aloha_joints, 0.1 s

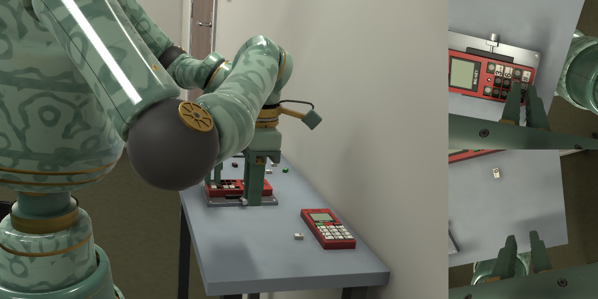R joints 40 46 -53 125 100 -128 108, 358 -208 879, 1 -1 -100, 1 -100 1, 20. L joints 48 20 -77 110 83 -112 29, 330 15 822, 0 -12 -99, -100 -1 0, 9. Torso joints 348. Base. Camera 160 -924 1196, 19 93 -31, 98 -18 6
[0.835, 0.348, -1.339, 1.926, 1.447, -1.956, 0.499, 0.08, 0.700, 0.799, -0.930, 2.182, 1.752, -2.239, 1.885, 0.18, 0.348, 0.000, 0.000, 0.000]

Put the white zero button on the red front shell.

[0.834, 0.348, -1.339, 1.923, 1.446, -1.954, 0.497, 0.06, 0.700, 0.799, -0.930, 2.182, 1.752, -2.239, 1.884, 0.18, 0.348, 0.000, 0.000, 0.000]
